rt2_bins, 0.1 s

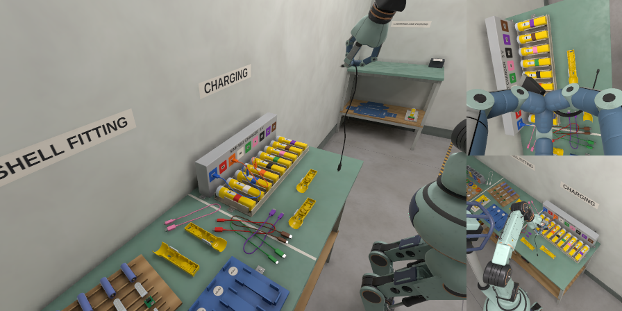R 368 58 497, 36 -31 -88, -67 58 -47, 0, tips 0 -6 131, 8 4 133, -7 4 132. Base. Camera 198 926 679, 51 -68 -53, -81 -58 -4

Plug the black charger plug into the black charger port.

0 128 128 128 128 128 128 255 128 128 128 128 128 128 128 128 128 128 122 128
